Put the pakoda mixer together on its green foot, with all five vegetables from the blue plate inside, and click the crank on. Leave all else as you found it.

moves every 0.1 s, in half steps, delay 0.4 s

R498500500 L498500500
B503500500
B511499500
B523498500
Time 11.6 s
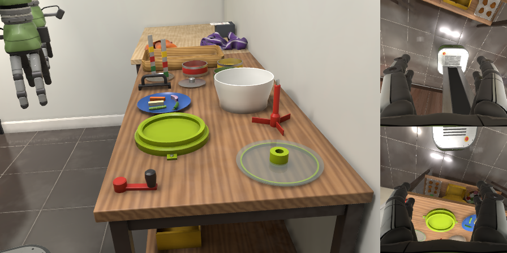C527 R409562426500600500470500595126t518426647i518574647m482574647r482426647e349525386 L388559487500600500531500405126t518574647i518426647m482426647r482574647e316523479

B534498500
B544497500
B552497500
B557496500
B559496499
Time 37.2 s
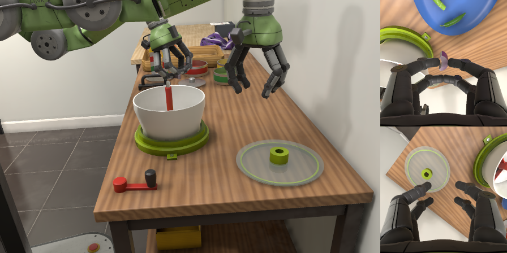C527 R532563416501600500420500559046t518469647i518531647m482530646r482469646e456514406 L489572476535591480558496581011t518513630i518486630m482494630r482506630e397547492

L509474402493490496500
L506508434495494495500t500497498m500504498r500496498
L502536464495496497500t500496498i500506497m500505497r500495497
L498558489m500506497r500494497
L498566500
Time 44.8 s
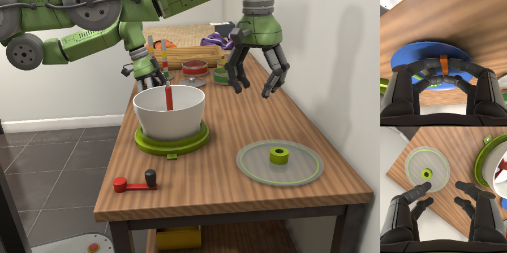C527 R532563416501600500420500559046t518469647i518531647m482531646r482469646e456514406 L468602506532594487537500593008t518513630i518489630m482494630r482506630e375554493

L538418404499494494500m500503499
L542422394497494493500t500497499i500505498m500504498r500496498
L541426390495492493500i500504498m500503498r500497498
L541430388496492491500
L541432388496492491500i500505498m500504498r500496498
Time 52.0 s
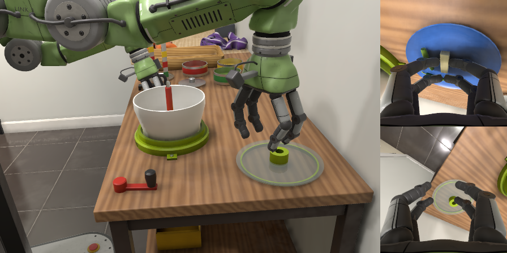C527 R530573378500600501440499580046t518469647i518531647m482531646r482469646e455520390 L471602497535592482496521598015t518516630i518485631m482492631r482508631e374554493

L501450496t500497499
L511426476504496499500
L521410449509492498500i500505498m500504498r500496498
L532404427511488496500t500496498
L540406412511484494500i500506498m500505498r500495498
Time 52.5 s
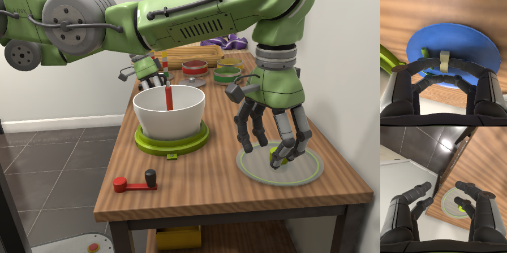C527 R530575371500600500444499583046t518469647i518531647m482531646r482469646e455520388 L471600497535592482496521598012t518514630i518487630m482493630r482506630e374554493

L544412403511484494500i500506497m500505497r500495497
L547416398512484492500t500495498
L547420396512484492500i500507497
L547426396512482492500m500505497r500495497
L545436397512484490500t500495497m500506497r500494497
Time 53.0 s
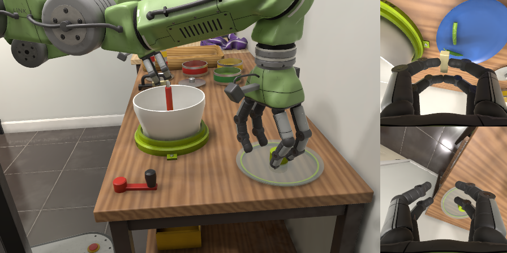C527 R530575372500600500444500583046t518469647i518531647m482531646r482469646e455520388 L476581486538592490490515598011t518514630i518487630m482494630r482506630e382552492

L541454405512486490500
L530488431508490493500
L517522459503492495500t500494496i500508496m500507496r500493496
L505552485
L500566498500500498500
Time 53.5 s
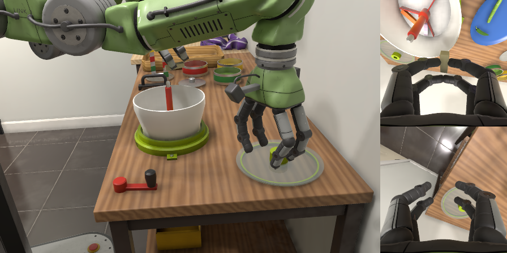C527 R530575371500600500444500583046t518469647i518531647m482531646r482469646e455520388 L489560459544589507475504597011t518514631i518487630m482494630r482506630e403543479

L497572503
L498570502
L496564501
L498552502
L498530502
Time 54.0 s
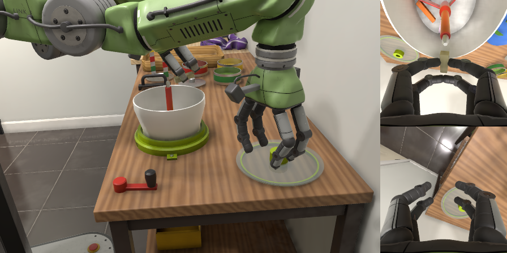C527 R530575371500600500444500583046t518469647i518531647m482531646r482469646e455520388 L496566446547587516468500595010t518514630i518487630m482494630r482506630e406543473

L498510502
hold
hold
hold
hold
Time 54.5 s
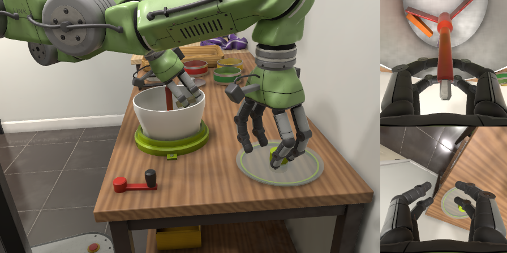C527 R530575371500600500444499583046t518469647i518531647m482531646r482469646e455520388 L496580446547587516468499595010t518514630i518487630m482494630r482506630e403547475

Lt500497498i500504498m500504498r500496498
L498500502t500500499i500501500m500501500r500499500
Lt500501500i500499500m500499500r500501500
L498494502t500502500i500498500m500498500r500502500
L498470502t500502500i500498500m500498500r500502500
L498440502t500503500i500497500m500497500r500503500
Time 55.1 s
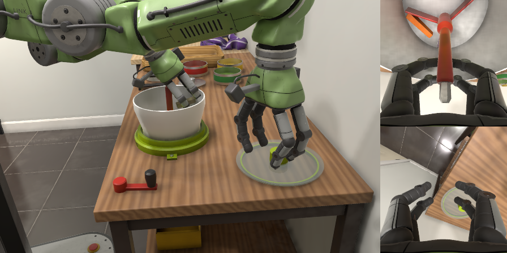C527 R530575371500600500444499583046t518469647i518531647m482531646r482469646e455520388 L496580446547587516468500595011t518514630i518487631m482494630r482506630e402547475

L498418502t500505500i500494500m500490500r500511500
L497412503t500503500i500496500m500490500
L491424514500500502500t500501500
L481442533499502504500r500504500
L463476566496504507500
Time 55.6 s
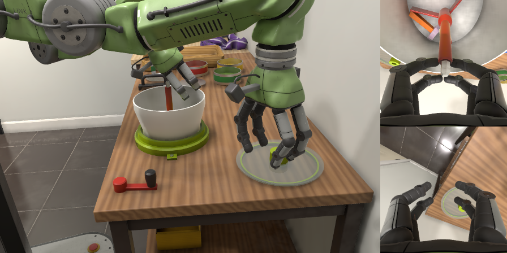C527 R530575371500600500444499583046t518469647i518531647m482531646r482469646e455520388 L496573446548587516469500595018t518517630i518484631m482490630r482509630e403546475

L448508595496508509500
L441536610494508511500
L438550613493508513500
L439564609493508513500
L443574602495510511500
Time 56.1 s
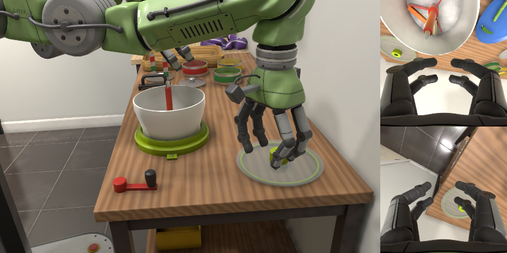C527 R530575371500600500444499583046t518469647i518531647m482531646r482469646e455520388 L491559455545588513471501596023t518519630i518481631m482481630r482519630e404542476

L452586586496508509500
L463592568496504507500
L477580540
L488560518
L495532505
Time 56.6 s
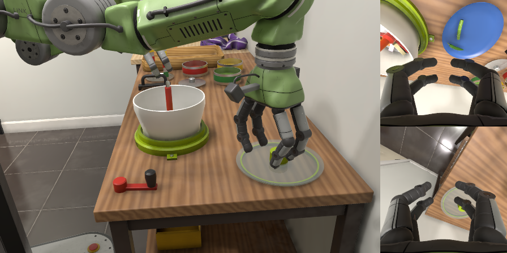C527 R530575372500600500444499583046t518469647i518531647m482531646r482469646e455520388 L476575483537593504479504598023t518519630i518481631m482481630r482519630e386550491

L498510500500502500500
L498500500
L498498502500500500500
L496502501
L497516497500502500500
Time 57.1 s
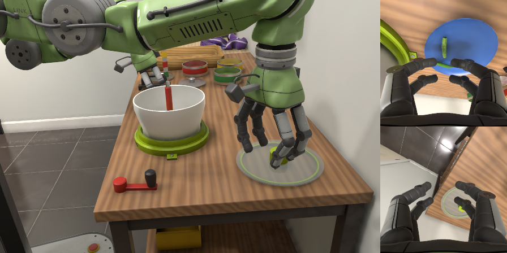C527 R530575372500600500444500583046t518469647i518531647m482531646r482469646e455520388 L472590490534594502480505598023t518519630i518481631m482481630r482519630e376554493

L493534494500504500500
L493542496500504498500
L494542499
L496536499
L498528500
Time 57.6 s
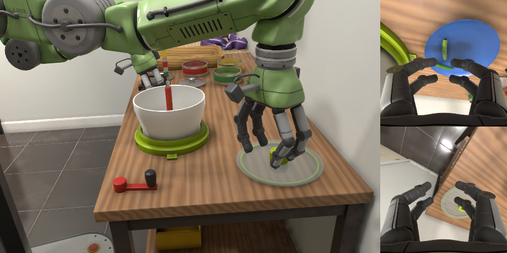C527 R530575371500600500444500583046t518469647i518531647m482531646r482469646e455520388 L472592489534594502481505598023t518519630i518481631m482481630r482519630e376554493

L500516502
hold
hold
hold
L496504501t500494500i500505500m500505500r500495500
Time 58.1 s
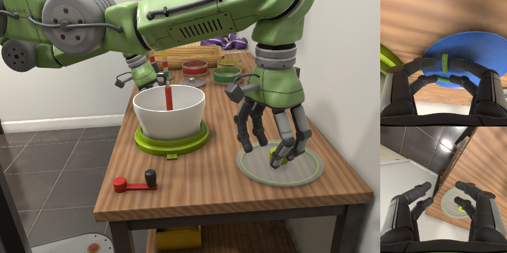C527 R530575371500600500444500583046t518469647i518531647m482531646r482469646e455520388 L471602489535594501483505598023t518519630i518481631m482481630r482519630e373555493

hold
L498506502t500495500
L498508502t500497500i500504500m500505500r500495500
Lt500498500i500505500m500505500r500495500
Lt500498500m500505500r500495500
Lt500497500m500505500r500495500
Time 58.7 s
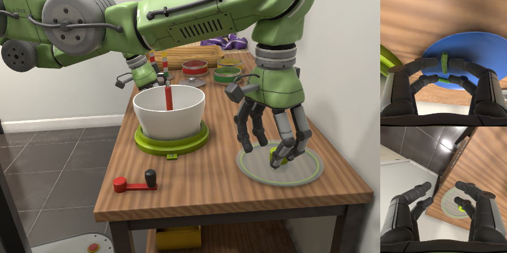C527 R530575371500600500444500583046t518469647i518531647m482531646r482469646e455520388 L471602489535594501483506598016t518515630i518484630m482484630r482516630e373555493

Lt500497500i500505500m500505500r500495500
Lt500497501m500505500r500495500
Lt500501500i500501500m500501499r500499499
Lt500499498i500503498m500503497r500497497
L496502499t500497498i500505497m500505496r500495496
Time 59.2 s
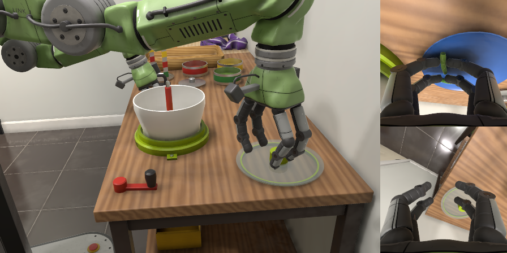C527 R530575371500600500444499583046t518469647i518531647m482531646r482469646e455520388 L471602488535594500483506598010t518511630i518486630m482490630r482510630e373555493

L496482499t500497498
L498456498t500495498i500506498m500507497r500493497
L504426493502496500500m500506497r500494497
L508406483502490500500t500497499i500504499m500504499r500497499
L518394465504480499500i500505498m500504498r500496498
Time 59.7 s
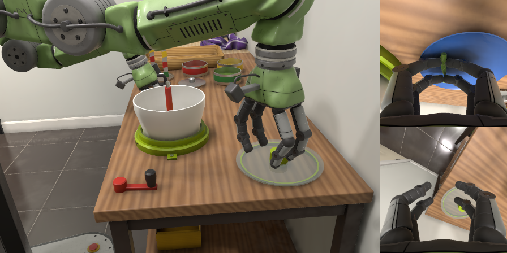C527 R530575372500600500444500583046t518469647i518531647m482531646r482469646e455520388 L471603489535594501483506598006t518511630i518489630m482494630r482507630e373555493

L527392444506472499500t500497498i500506496m500505497r500495497
L536396428507464497500t500496498m500506497r500494497
L543406417509458496500t500495497i500507496m500507496r500493496
L548418410510454492500
L550428404510452490500i500508496m500508496r500492496
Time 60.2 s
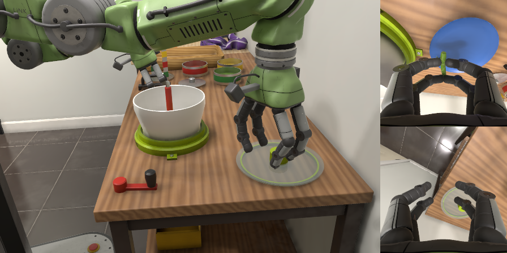C527 R530575372500600500444500583046t518469647i518531647m482531646r482469646e455520388 L473584485535594505476504597005t518510630i518489631m482494630r482506630e380553492

L544446409509454488500i500507497m500507497r500493497
L540466423507460487500t500497499i500505498m500504499r500496499
L525504450506472489500i500504498m500504498
L511536476504486493500i500505497m500505497r500496497
L501560494t500496498i500506497r500495497
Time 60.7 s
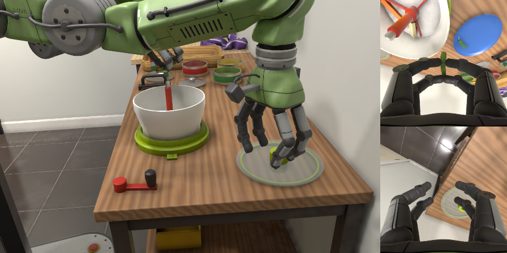C527 R530575371500600500444500583046t518469647i518531647m482531646r482469646e455520388 L485561464533591526442498581005t518510630i518489630m482494630r482506630e403542478

L498566502t500496497i500507496m500506496r500494496
L497566503498500500500t500496498i500506497r500495497
L498566502t500498499i500504498m500503499r500497499
L498558502m500504498r500496498
L496548501t500497498i500505497r500495498
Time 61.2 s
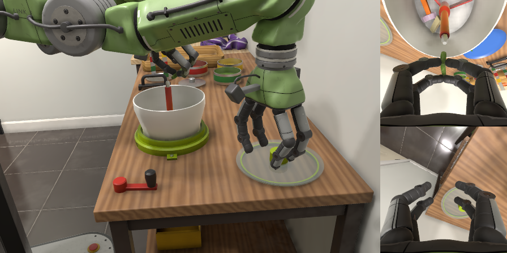C527 R530575371500600500444500583046t518469647i518531647m482531646r482469646e455520388 L491564452533587538425499566005t518509630i518489631m482494630r482506630e411539468

L498526502r500496498
Lt500498498i500504498m500503498
L498498502
hold
Lt500498499i500503498r500497498
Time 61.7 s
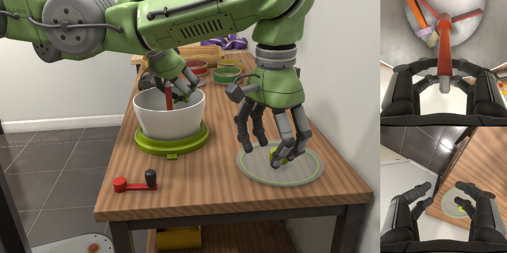C527 R530575371500600500444499583046t518469647i518531647m482531646r482469646e455520388 L491579452533587537425500566005t518509631i518489631m482494630r482506630e408544470

L498500502t500499500i500501500m500501500r500499500
Lt500501500i500499500m500499500r500501500
L498500502r500501500
L498494502t500502500i500498500m500498500r500502500
L498470502t500507500i500493500m500491500r500509500
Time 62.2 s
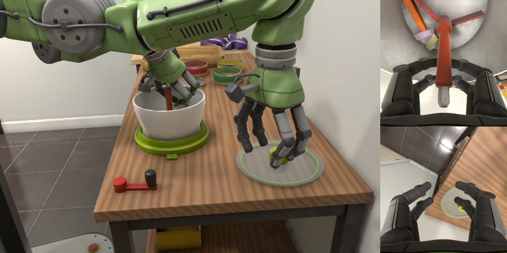C527 R530575371500600500444500583046t518469647i518531647m482531646r482469646e455520388 L491581452533587537425500566005t518510630i518489631m482494630r482506630e408544470

L498440502t500508500i500492500m500488500r500511500
L498418500i500495500m500490500
L498414502502502500500
L496428507501510506500
L494452517501524513500r500501500
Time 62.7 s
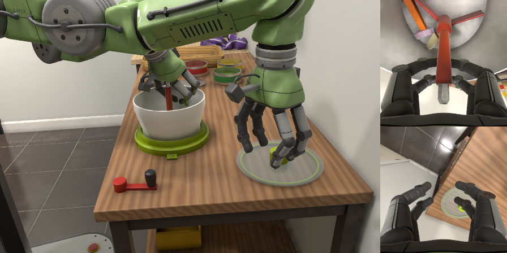C527 R530575371500600500444499583046t518469647i518531647m482531646r482469646e455520388 L491579452533587537425500567011t518513630i518486631m482491631r482510631e408544470

L494478529501544523500
L491500539502562529500
L492512545501572531500
L492518547499578531500
L490520547496580526500
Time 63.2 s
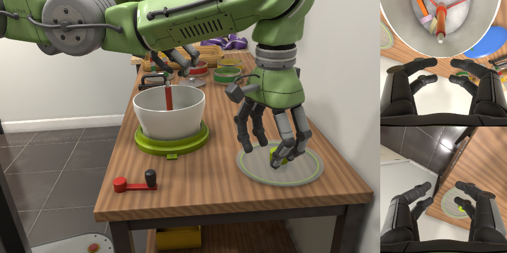C527 R530575371500600500444499583046t518469647i518531647m482531646r482469646e455520388 L491562453533588535429498570022t518519630i518481631m482481631r482519631e411538469

L490524545495580521500
L490526545494582519500
L490526545495582515500
L490528547492582510500
L490530547490582508500
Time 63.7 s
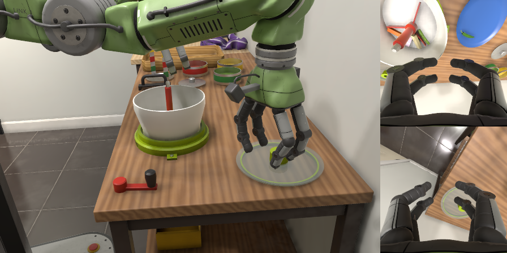C527 R530575372500600500444499583046t518469647i518531647m482531646r482469646e455520388 L489564464525596515490487599022t518519630i518481631m482481631r482519631e409538479

L492532547489584504500
L490532545488584499500
L490534545486582497500
L490538545485580495500
L492542545484578490500
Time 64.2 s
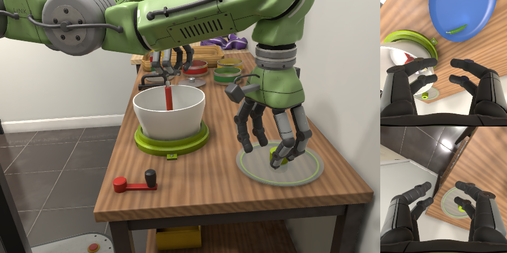C527 R530575371500600500444499583046t518469647i518531647m482531646r482469646e455520388 L487572475516599494560496580022t518519630i518481631m482481631r482519631e406540488

L493544541482572488500
Re502502500 L494546527488548489500e502494517
L495546515493524492500
L495528505499510496500
hold
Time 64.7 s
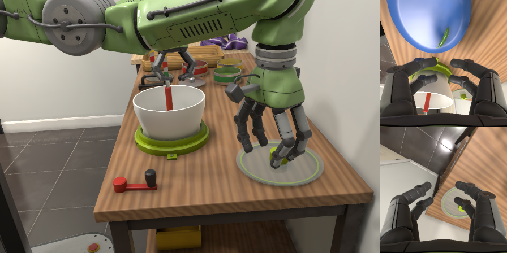C527 R530575371500600500444499583046t518469647i518531647m482531646r482469646e455520388 L485582485506596472598500519022t518519630i518481631m482481631r482519631e406540496

hold
hold
L496516499501504504500
L493532496500508508500
L493542496500508508500
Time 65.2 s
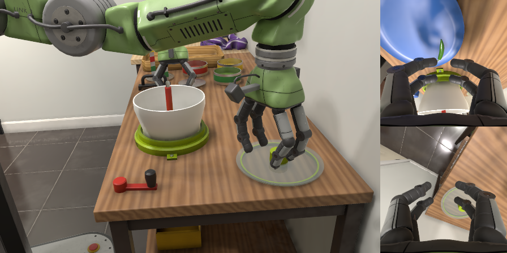C527 R530575371500600500444500583046t518469647i518531647m482531646r482469646e455521388 L484590489503594465600495495022t518519630i518481631m482481631r482519631e406540498

L494542499501504504500
L496536499
L496526499500500500500
L498514502
hold
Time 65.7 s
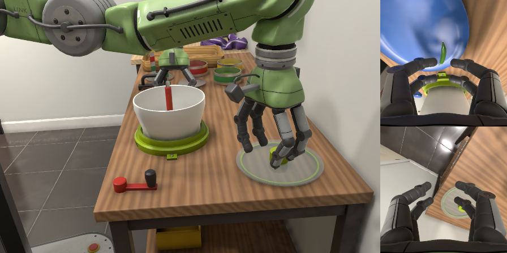C527 R530575372500600500444500583046t518469647i518531647m482531646r482469646e455521388 L483595488498594466600499491022t518519630i518481631m482481631r482519631e408540498

hold
hold
Lt501500501i500501500m500501500r500499500
L496504501t501495501i500506500m500505500r500495500
L496506501
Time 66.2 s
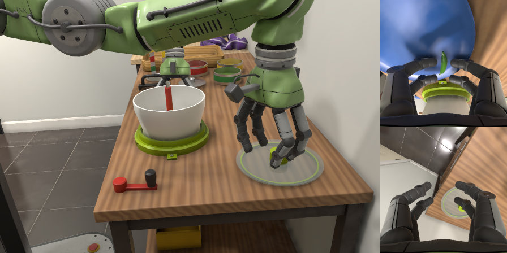C527 R530575371500600500444500583046t518469647i518531647m482531646r482469646e455521388 L483602488497594466600500490022t518519630i518481631m482481631r482519631e408541498

L496508501t500495500i500506500m500505500r500495500
L493510503t500496500i500505500m500505500r500495500
Re500492500 Lt500497500i500505500m500505500r500495500e502504500
Lt500502500i500502500m500505500r500495500
Li500500499m500505500r500495500
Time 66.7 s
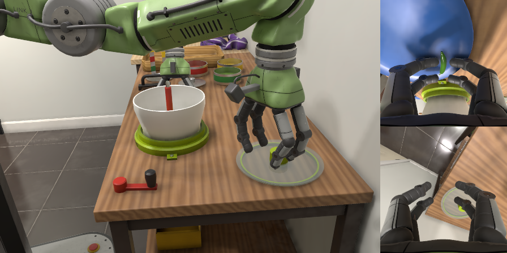C527 R530575371500600500444499583046t518469647i518531647m482531646r482469646e455521388 L484602488498594466599499490015t519516631i518485631m482484631r482516631e408541498

Li500499500m500505500r500495500
Lt500500501i500501500m500501499r500499499
Lt500497500i500504499m500503498r500498498
Lt500495498i500507497m500505496r500495496
L496500499t500494497i500508496m500507495r500493495
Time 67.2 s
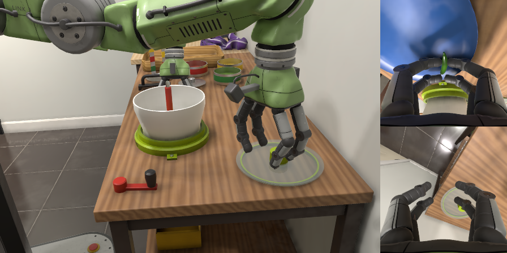C527 R530575372500600500444499583046t518469647i518531647m482531646r482469646e455520388 L483603488497594466600499490008t519514630i518489630m482491631r482509631e408542498

L496480499t500495498m500506496r500494496
L496456499t500495498i500509496m500507497r500493497
L498426491500504500500
L495406478500508502500
L491396457497514503500
